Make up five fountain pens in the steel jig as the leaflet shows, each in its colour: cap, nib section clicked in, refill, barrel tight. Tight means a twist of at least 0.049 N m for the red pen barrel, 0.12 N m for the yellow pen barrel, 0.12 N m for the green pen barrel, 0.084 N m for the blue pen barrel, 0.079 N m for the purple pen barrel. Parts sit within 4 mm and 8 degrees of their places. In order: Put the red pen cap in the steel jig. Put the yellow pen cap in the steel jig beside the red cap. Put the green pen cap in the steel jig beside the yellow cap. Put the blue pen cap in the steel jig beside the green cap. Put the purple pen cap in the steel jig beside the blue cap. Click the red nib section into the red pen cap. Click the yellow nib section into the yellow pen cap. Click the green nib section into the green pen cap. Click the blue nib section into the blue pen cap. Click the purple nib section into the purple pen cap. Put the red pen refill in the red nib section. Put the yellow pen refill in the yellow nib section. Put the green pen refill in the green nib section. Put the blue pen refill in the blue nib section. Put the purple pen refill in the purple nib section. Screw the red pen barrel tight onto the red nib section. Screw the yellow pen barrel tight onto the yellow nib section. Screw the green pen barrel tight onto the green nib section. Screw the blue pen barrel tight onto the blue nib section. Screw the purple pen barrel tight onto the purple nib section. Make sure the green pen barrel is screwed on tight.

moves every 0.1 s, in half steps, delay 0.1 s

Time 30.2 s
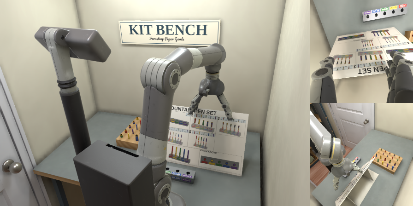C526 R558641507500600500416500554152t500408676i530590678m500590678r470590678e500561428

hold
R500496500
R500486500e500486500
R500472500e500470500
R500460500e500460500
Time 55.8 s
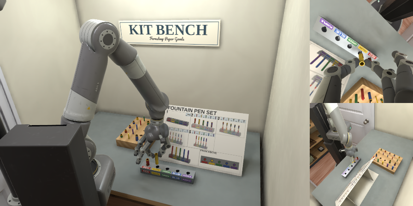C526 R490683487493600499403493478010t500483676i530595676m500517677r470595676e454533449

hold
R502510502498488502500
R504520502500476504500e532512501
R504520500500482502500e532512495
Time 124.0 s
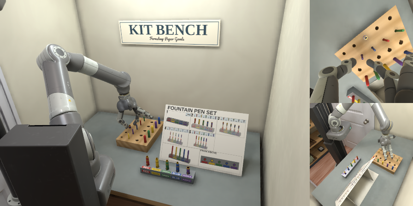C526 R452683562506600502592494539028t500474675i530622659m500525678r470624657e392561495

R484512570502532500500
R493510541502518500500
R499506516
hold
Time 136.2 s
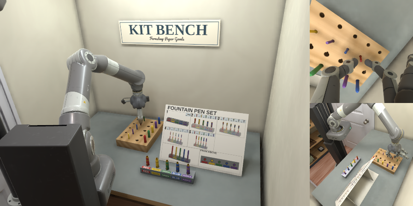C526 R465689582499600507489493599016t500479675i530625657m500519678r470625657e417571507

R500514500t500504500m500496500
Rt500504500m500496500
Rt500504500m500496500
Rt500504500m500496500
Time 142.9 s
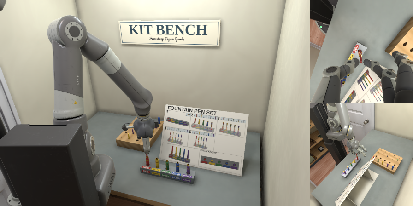C526 R478676492499600507489493599014t500480675i530598675m500518678r470597675e426529455

R481472536i500515489r500514490
R467492561i500510492r500511492
R455510588i500506495r500508494
R446522601e462528576
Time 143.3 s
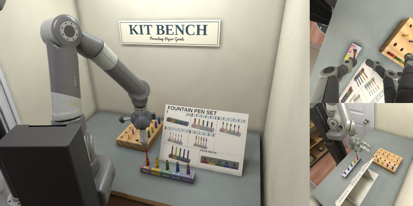C526 R474669499499600507489493599023t500475675i530621660m500522678r470618662e423528451

R443528605r500504497e459534580
R443530605i500501499e462536576
R445530605m500501500e464538571
R445530605e466542567
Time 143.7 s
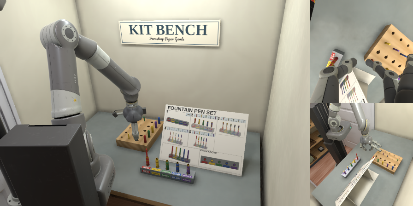C526 R462675522500600506489494599024t500475675i530624658m500522678r470625657e414535469

R450530595e471542557
R459528578
R474522552
R484516529
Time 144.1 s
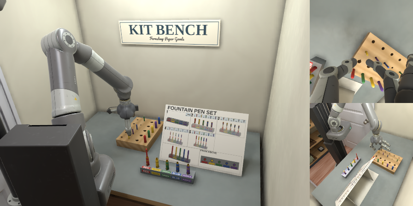C526 R452681541500600506489494599024t500475675i530624657m500523678r470625657e407545482

R495508512
hold
hold
hold
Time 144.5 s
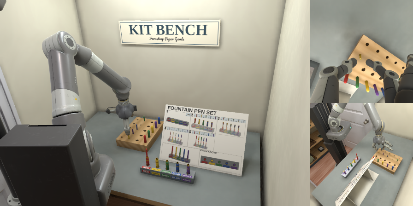C526 R449684547499600507489493599025t500475675i530624657m500523678r470625657e406547485

R500512500t500504500m500496500
R500526500
R502532500m500496500
R502530500t500504500m500496500
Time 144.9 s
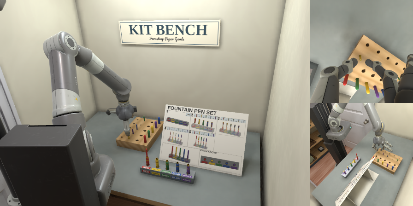C526 R449687547499600507489493599020t500478675i530624657m500521678r470625657e407548487

R500524498m500496500
R500514500t500504500m500496500
R500506500t500504500m500496500
Rm500496500
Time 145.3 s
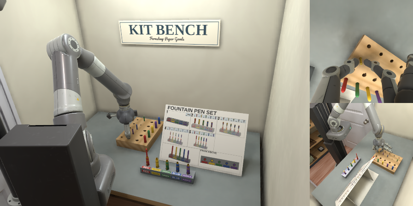C526 R449692547499600507489493599011t500481675i530624657m500516678r470625657e408551489

Rt500504500m500496500
Rm500496500
Rt500499500m500499500
Rt500502499i500499501m500495498r500499501
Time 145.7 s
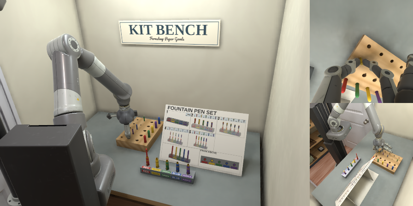C526 R449692547499600507489493599004t500485676i530624657m500513678r470625657e408551490

Rt500505498i500493506m500490496r500495504
R500498500t500508497m500488495r500492506
R500486500i500492506r500493506
R500472500t500508497i500492506m500489495r500492506
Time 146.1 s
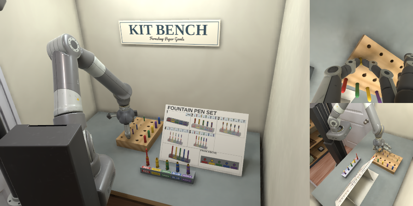C526 R449692547499600507489493599002t500485675i530619662m500511678r470618662e408551489

R500454498i500492506r500492506
R504436496i500492505r500492506e491472465
R511420485i500492505r500492505e496462450
R523414466i500492505r500492505e507454437
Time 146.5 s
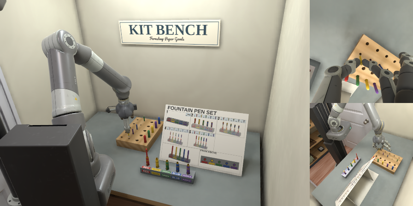C526 R450680546499600507489493599002t500485675i530608669m500511677r470610669e407546484

R543428440i500492505r500495503
R559452417i500493504r500495503
R568480404
R569500398
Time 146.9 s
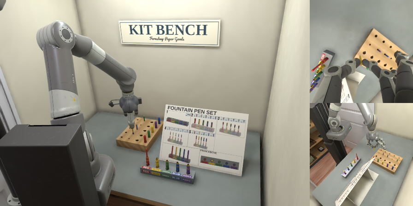C526 R460666531499600508489492599002t500485675i530600675m500511677r470603673e411535469

R569508398
R571508397
R571508395e532490473
R569510398
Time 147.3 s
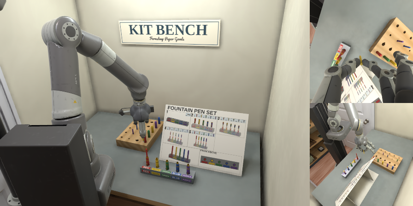C526 R476668508499600508489492599002t500485675i530599675m500511677r470601674e421530459

R562512408
R554512423
R536512449
R520512470
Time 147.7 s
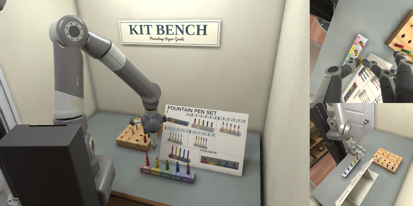C526 R489670490499600508489492599002t500485675i530599675m500511677r470601674e428529455

R509508487
hold
hold
hold
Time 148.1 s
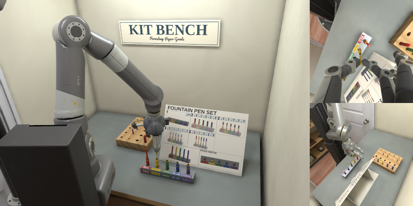C526 R490672487499600507489493599002t500485675i530599675m500511677r470601674e430530456

R500508502
R500516500502500502500
R500516500
R500510500
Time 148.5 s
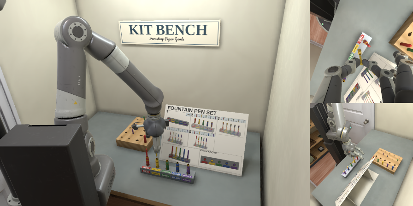C526 R490673487499600507489492599002t500485675i530599675m500511677r470601674e430530457

hold
hold
R500500500502500500500
hold
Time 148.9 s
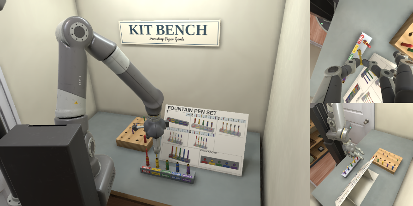C526 R490675487498600508489492599002t500485675i530599675m500511677r470601674e431531458

hold
R500502500
R500504500
R500506500
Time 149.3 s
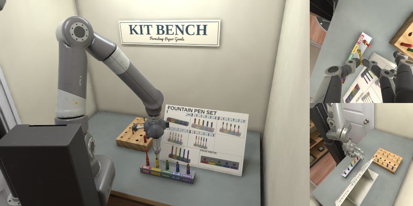C526 R490675487498600509489491599002t500485675i530599675m500511677r470601674e431531458

R500508500
R500510500
R500512500
R500514500
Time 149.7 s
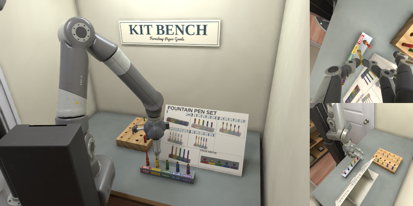C526 R490677487498600509489491599002t500485675i530599675m500511677r470601674e432532460

R500512500
R500506498
hold
hold
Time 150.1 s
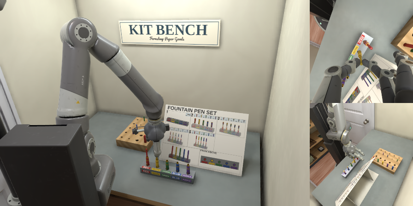C526 R490679487498600509489491599002t500485675i530599675m500511677r470601674e433532462

hold
Rt500506498i500499500m500492497
R500498500t500502499m500497499
Rt500499500i500501500m500501500
R500496502t500498500i500501500m500502500
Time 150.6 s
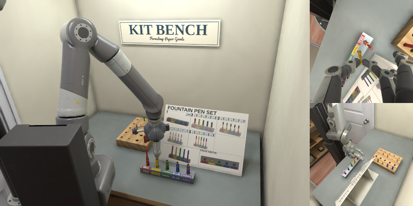C526 R490679487498600509489491599003t500485675i530597675m500511678r470601674e433532461

R500486500t500497500m500503500
R500472500t500496500m500504500
R497458506t500491500i500512492m500509500r500511493
R492454519500496500500t500493500i500519488r500517488
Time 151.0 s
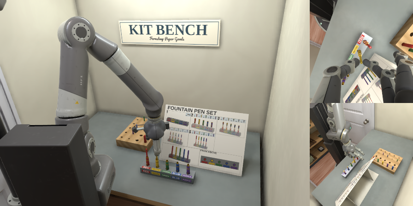C526 R490676487499600509489491599009t500482675i530599675m500515678r470601674e432531458

R482468548498492500500i500520487r500518487e477496494
R470486577498490500500i500514490r500513490e476508528
R463504602498486500500i500507494r500508494e478518552
R460512614500480500500i500504496m500501500r500505496e480526566
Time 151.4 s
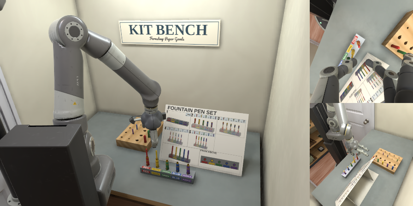C526 R486668497498600508484491598023t500476675i530620661m500522678r470620661e427530456

R462516620500478500500
R464518622500478500500i500502498
R468518623502476500500
R472518623502474500500
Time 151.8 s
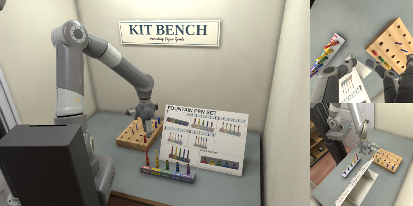C526 R478672523497600506469493595024t500475675i530624658m500523678r470624658e422537472

R479518624502474500500e496550571
R483518626502474500500e498556570
R485518626502474500500e506560568
R489518625502476500500e512564565
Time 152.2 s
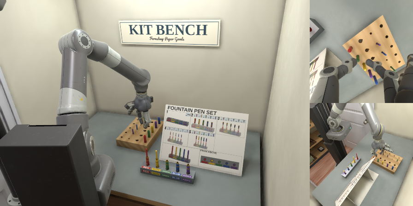C526 R472676551496600505451494587024t500475675i530624657m500523678r470624658e421548488

R493518627504478500500e516570565
R497520625504480500500e520578565
R500520612502484502500e525578556
R504520596502486500500e526574546
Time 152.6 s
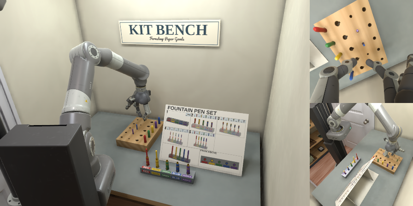C526 R470680578496600504437494577024t500475675i530624657m500523678r470624658e424564503

R506516566504492500500e521554530
R503514538504496500500
R505506516
hold
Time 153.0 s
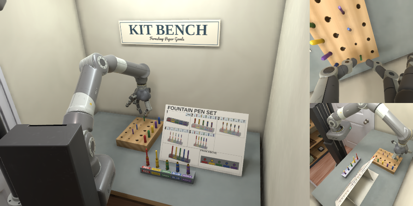C526 R470684594495600504431494572024t500475675i530624657m500523678r470624658e428578511

R502500500
hold
R500502500t500503500m500496500
R500512500t500504500m500495500
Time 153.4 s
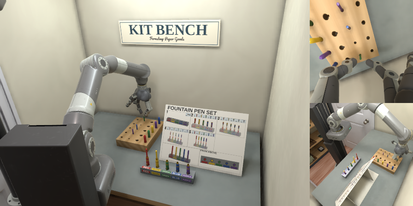C526 R470684594495600505431493572024t500475675i530624657m500523678r470624658e428578511

R502524500m500495500
R502532500t500504500m500495500
R500532500t500504500m500495500
R500522500t500504500m500495500
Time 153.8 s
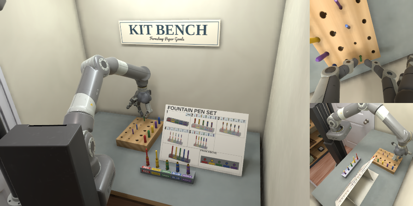C526 R470689594495600505431493572015t500479675i530624657m500518678r470624658e429580512

R500514500t500504500m500495500
Rt500504500m500495500
Rt500504501m500495500
Rt500501500m500498499
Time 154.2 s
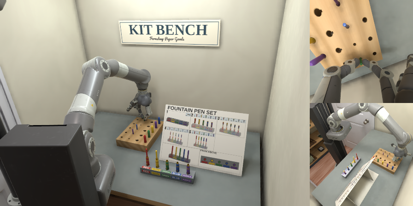C526 R470692594495600505431493572005t500484675i530624657m500512678r470624658e429582513

Rt500503498i500497503m500493496r500499501
Rt500506496i500493506m500488494r500495504
R500498500t500507496i500493506m500487494r500491507
R500486500t500507497i500492506m500488495r500492506
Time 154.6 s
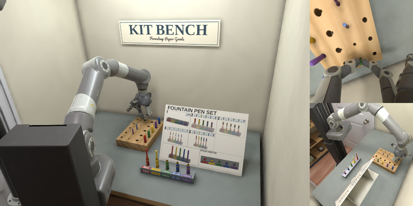C526 R470692594495600505431493572003t500484676i530623658m500511678r470623658e429582513

R500470500i500492506r500492506
R500450496i500492506r500492505
R499434490i500492505r500492505
R497424466500502500500i500492505r500492505
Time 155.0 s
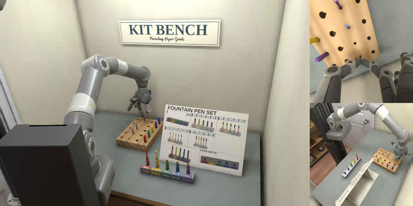C526 R470686594496600505431493572002t500485675i530612667m500510677r470611668e429578511

R493426436498506500500i500492505r500492505e472422454
R494442404498508500500i500492504r500492505e469414440
R496466384498508500500e474414432
R501484373498508502500e482422429
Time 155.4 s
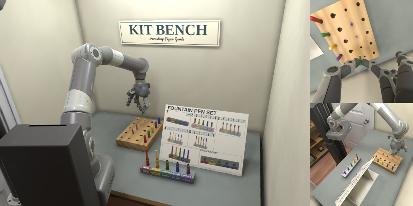C526 R469671581496600506434493575002t500485675i530602673m500510677r470601674e424561501

R507494371498508502500i500495502
R513498370498510500500
R519498374498510500500
R527498373496510500500
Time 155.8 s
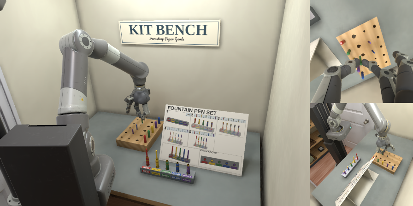C526 R470669553496600507439492579002t500485675i530596676m500510677r470599675e422545484

R533498375496510500500e509462439
R540498376498510500500e511466441
R544496380498510500500
R552496381496512500500
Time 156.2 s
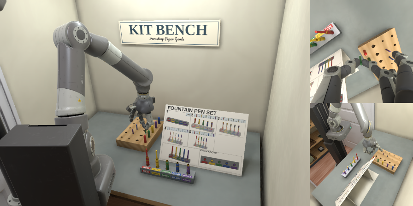C526 R476668529496600507444492583002t500485675i530595676m500510677r470599675e424536470

R558498385496510500500
R565500388498508498500
R567502392498508498500
R564508404498508500500
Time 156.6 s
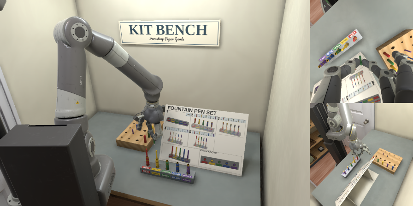C526 R488667504496600507451492587002t500485675i530595676m500510677r470599675e430531458

R556514425
R538520451498502500500
R520520474498502498500
R507512491498502498500
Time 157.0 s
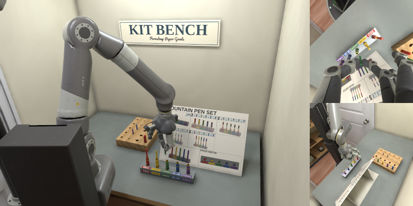C526 R501670484496600507455492589002t500485675i530595676m500510677r470598675e437531457

hold
hold
R500508498502500500500
R498516498504500502500e507506511
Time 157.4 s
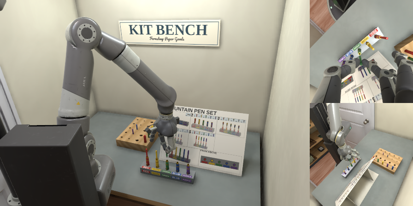C526 R502672483497600506455493589002t500485675i530595676m500510677r470598675e438532459

R498514498
R500510500
hold
hold
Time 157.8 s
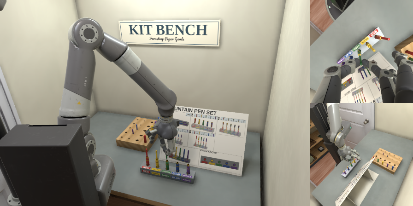C526 R502675482496600508455491589002t500485675i530595676m500510677r470598675e440533461

hold
R500502500
R500504500
R500506500
R500508500
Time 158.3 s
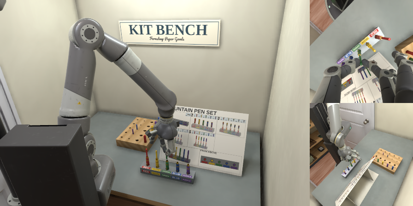C526 R502675482496600508455491589002t500485675i530595676m500510677r470598675e440533461

R500510500
R500512500
R500514500
R500512500
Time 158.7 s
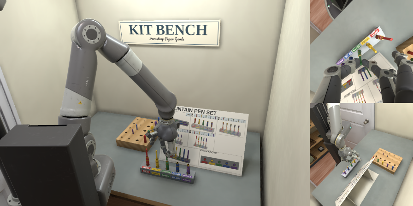C526 R502677482496600508455491589002t500485675i530595676m500510677r470598675e441534463

R500508500
hold
hold
hold
